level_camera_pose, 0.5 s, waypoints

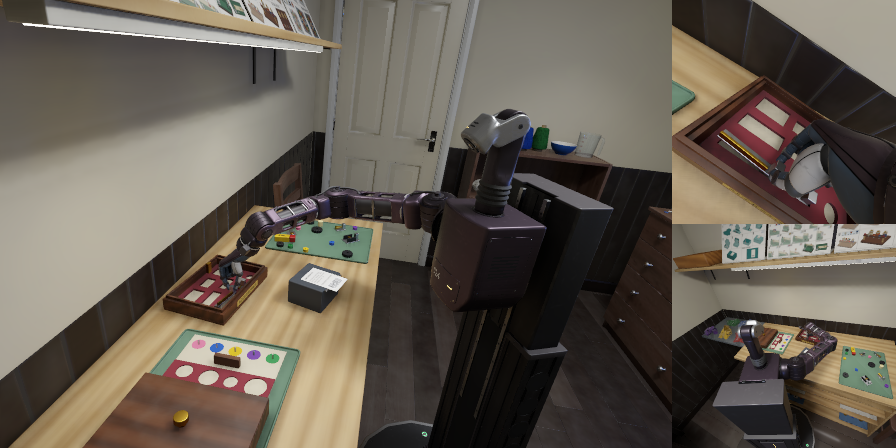R -243 628 921, 11 97 -21, -94 17 28, 2, tips 14 29 104, 14 50 105, 5 38 53, -9 36 47, -18 35 43. Base. Camera 669, 3 41 91, 100 -8 0
R439657480511597479406517528002t500500500i500500500m500500500r500500500l500500500 B500500500

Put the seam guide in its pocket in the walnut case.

R439658481511597479405516527000t502512496i501488496l501499501
